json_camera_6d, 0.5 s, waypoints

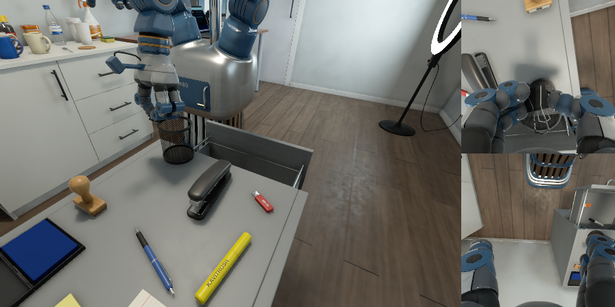R -350 -431 584, -3 81 58, 88 30 -38, 115, tips 0 -72 116, 15 70 117, -15 70 117. L -162 -91 457, -9 93 37, -79 -29 54, 21, tips 0 23 107, 15 -19 107, -16 -24 110. Camera 569, 3 -81 -58
{"right": {"position": [-0.350, -0.431, 0.584], "rotation": [0.481, -0.499, 0.720, 0.876, 0.302, -0.376], "gripper": 0.115, "thumb": [0.000, -0.072, 0.116], "index": [0.015, 0.070, 0.117], "middle": [-0.015, 0.070, 0.117]}, "left": {"position": [-0.162, -0.091, 0.457], "rotation": [-0.606, 0.240, -0.759, -0.790, -0.295, 0.538], "gripper": 0.021, "thumb": [0.000, 0.023, 0.107], "index": [0.015, -0.019, 0.107], "middle": [-0.016, -0.024, 0.110]}}

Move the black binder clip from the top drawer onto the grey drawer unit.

{"right": {"position": [-0.349, -0.431, 0.584], "rotation": [0.481, -0.500, 0.720, 0.876, 0.302, -0.376], "gripper": 0.115, "thumb": [0.000, -0.072, 0.116], "index": [0.015, 0.070, 0.117], "middle": [-0.015, 0.070, 0.117]}, "left": {"position": [-0.214, -0.016, 0.436], "rotation": [-0.776, 0.111, -0.620, -0.609, -0.387, 0.693], "gripper": 0.006, "thumb": [0.000, 0.018, 0.104], "index": [0.015, -0.017, 0.106], "middle": [-0.014, -0.016, 0.106]}}
